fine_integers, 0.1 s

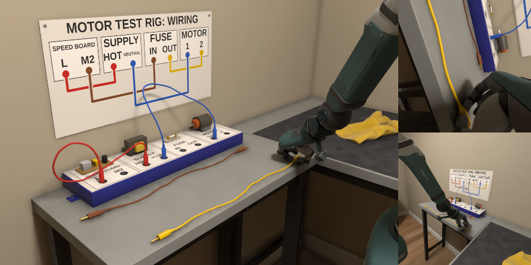R 387 -284 -1, -5 -50 -86, 99 -10 1, 1, tips 17 34 106, 19 57 107, 6 44 68. Base. Camera 142 715 459, 46 -82 -35, -87 -49 0
38687,-28414,-74,20299,18294,-5406,150,1691,3362,10624,1870,5663,10713,638,4360,6811,0,0,0

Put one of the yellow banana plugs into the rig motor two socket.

38639,-28433,-181,20299,18345,-5439,0,1909,4409,10089,2072,4548,10178,637,4360,6552,0,0,0
